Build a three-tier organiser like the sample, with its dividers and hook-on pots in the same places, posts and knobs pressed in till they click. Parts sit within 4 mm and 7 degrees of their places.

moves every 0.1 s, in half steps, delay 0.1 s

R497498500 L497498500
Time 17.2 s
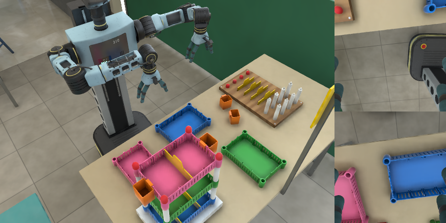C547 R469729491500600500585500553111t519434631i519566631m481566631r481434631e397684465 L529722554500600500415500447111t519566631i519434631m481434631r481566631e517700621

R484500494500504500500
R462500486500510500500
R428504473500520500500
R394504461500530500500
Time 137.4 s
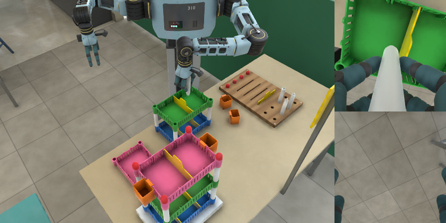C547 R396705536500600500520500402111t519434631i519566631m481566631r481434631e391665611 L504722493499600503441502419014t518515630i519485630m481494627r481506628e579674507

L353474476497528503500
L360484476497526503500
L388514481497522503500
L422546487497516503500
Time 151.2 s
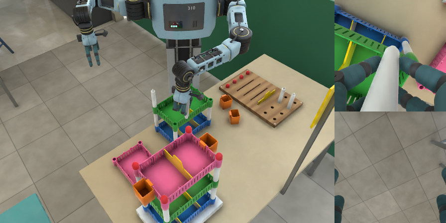C547 R396705536500600500520500402111t519434631i519566631m481566631r481434631e392665611 L504728461498600503457502410014t518515630i519484631m481494627r481506627e562670506

L461508488496516502500
L487514494
hold
hold
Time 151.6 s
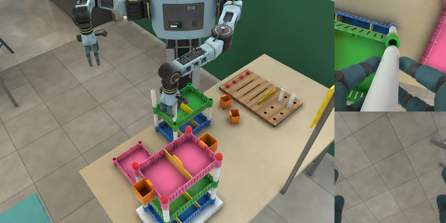C547 R396705537500600500520500402111t519434631i519566631m481566631r481434631e392665611 L491728458498600503443502418014t518515630i519484631m481494627r481506627e548670509

hold
hold
hold
hold
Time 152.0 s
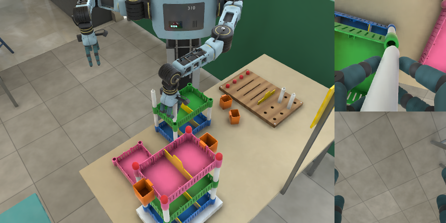C547 R396705536500600500520500402111t519434631i519566631m481566631r481434631e392665611 L491728457498600503443501418014t518515630i519484631m481494627r481506627e548670509

hold
L505498504
L505498504
hold
hold
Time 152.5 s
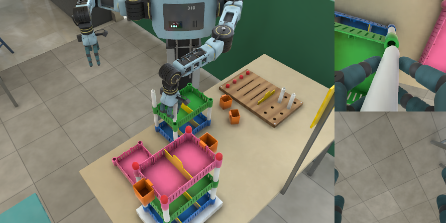C547 R396705536500600500520500402111t519434631i519566631m481566631r481434631e391665611 L491728457498600503443501418014t518515630i519484631m481494627r481506627e548670509

L502510501507500495500
L500520500511500491500
L500522503511500491500
L500518506
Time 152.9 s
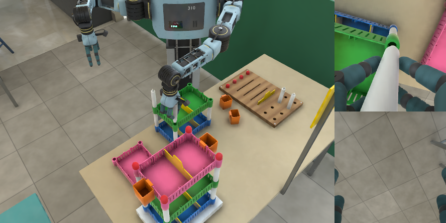C547 R396705536500600500520500402111t519434631i519566631m481566631r481434631e391665611 L491729457500600506443505418014t518515630i519484631m481494627r481506627e542671511

L505510507
hold
hold
hold
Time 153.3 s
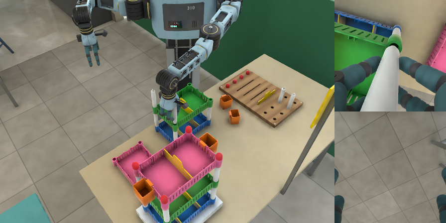C547 R396705536500600500520500402111t519434631i519566631m481566631r481434631e391665611 L491732457503600508443508418014t518515630i519484631m481494627r481506627e536671514

hold
Lt500491497
hold
L503498505
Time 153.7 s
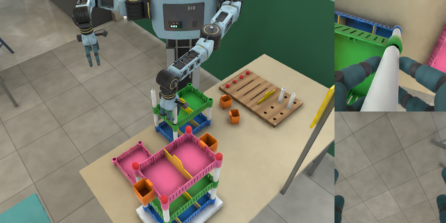C547 R396705536500600500520500402111t519434631i519566631m481566631r481434631e392665611 L491732458503600508443508418014t518515630i519484631m481494627r481506627e536671514

hold
hold
hold
L503486505
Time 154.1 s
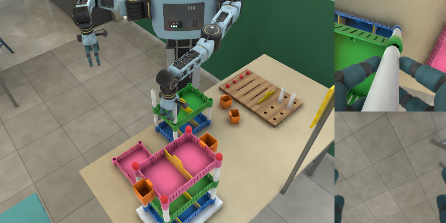C547 R396705536500600500520500402111t519434631i519566631m481566631r481434631e391665611 L491732458503600508443508418014t518515630i519485631m481494627r481506627e537671514

L503476505
L505476504
hold
hold
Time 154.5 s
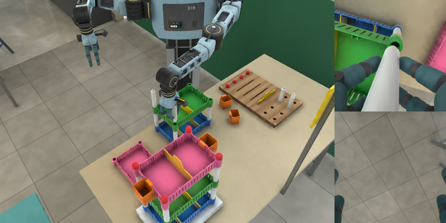C547 R396705536500600500520500402111t519434631i519566631m481566631r481434631e392665611 L491729458503600508443508418014t518515630i519485631m481494627r481506627e538670513

hold
L502508501
L502516501
L503522503
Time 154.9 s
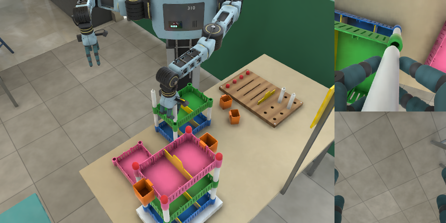C547 R396705536500600500520500402111t519434631i519566631m481566631r481434631e392665611 L491730458503600508443508418014t518515630i519485631m481494627r481506627e538670513

L505524504498500499500
L503526505
L503526505
L503518505
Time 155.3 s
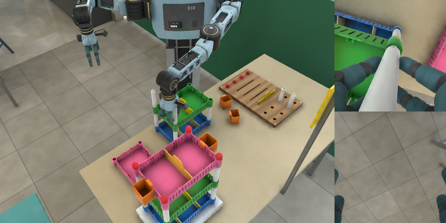C547 R396705536500600500520500402111t519434631i519566631m481566631r481434631e392665611 L491734458503600508443508418014t518515630i519485631m481494627r481506627e536672514

hold
hold
hold
hold
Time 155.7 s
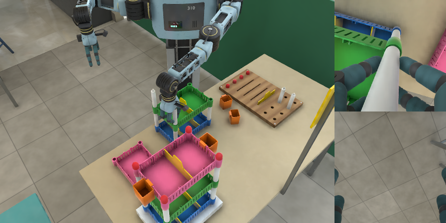C547 R396705536500600500520500402111t519434631i519566631m481566631r481434631e392665611 L491736458503600508443508418014t518515630i519485631m481494627r481506627e535673515

L503502505
L503506505
hold
hold
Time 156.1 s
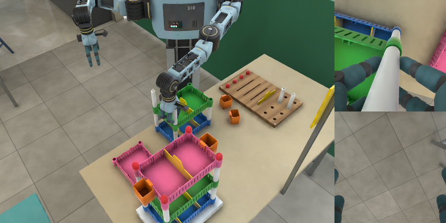C547 R396705536500600500520500402111t519434631i519566631m481566631r481434631e392665611 L491736458503600507443508418014t518515630i519485631m481494627r481506627e535673515

hold
L505504504
hold
L505508504
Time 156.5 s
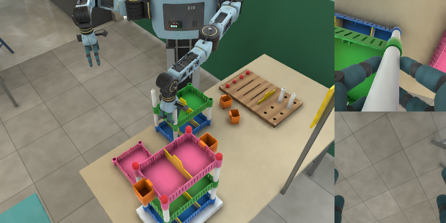C547 R396705536500600500520500402111t519434631i519566631m481566631r481434631e391665611 L491736458504600507443508418014t518515630i519485630m481494627r481506627e535673515

L503510505
L503510505
hold
hold
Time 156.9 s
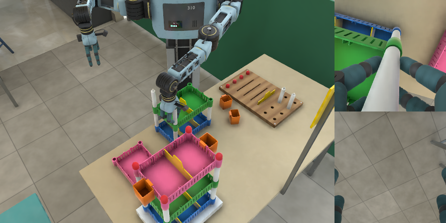C547 R396705537500600500520500402111t519434631i519566631m481566631r481434631e391665611 L491736458504600507443508418014t518516630i519485630m481494627r481506627e534673515

L497512510502502501500e501494498
L498516509500500500500e503486500
L503516505500498500500e503486500
hold
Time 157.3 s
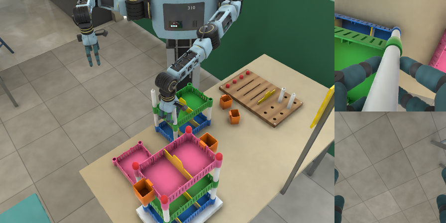C547 R396705537500600500520500402111t519434631i519566631m481566631r481434631e391665611 L491737458505600506443507418014t518515630i519485630m481494627r481506627e535672515

Lt500489496
hold
hold
hold
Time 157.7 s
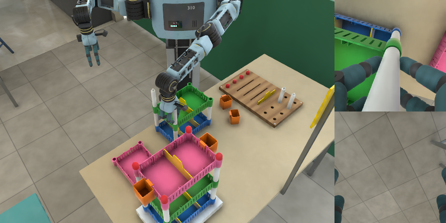C547 R396705537500600500520500402111t519434631i519566631m481566631r481434631e391665611 L491737458505600507443508418014t518515630i519485630m481494627r481506627e534671515

hold
hold
hold
hold
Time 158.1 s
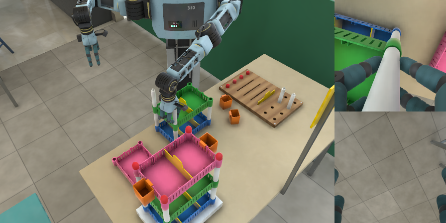C547 R396705537500600500520500402111t519434631i519566631m481566631r481434631e391665611 L491737458505600507443508418014t518515630i519485630m481494627r481506627e534671515

hold
L502508504t500492498i500512496m500505498r500495498
L502504504t500497499i500504498m500502499r500498499
L502500504t500501500i500499500m500499500r500501500
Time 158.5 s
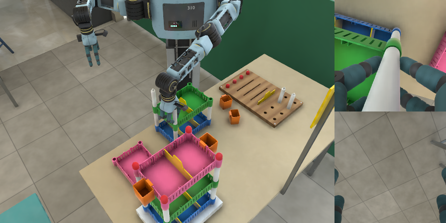C547 R396705537500600500520500402111t519434631i519566631m481566631r481434631e391665611 L491737458505600507443508418014t518516630i519485630m481494628r481506628e534671515

L502498504t500503500i500497500m500497500r500503500
L503494503500500503500t500505500i500495500m500495500r500505500
L504488501t500511500i500490500m500486502r500514502
L504468501t500507501i500492501m500485503r500515503
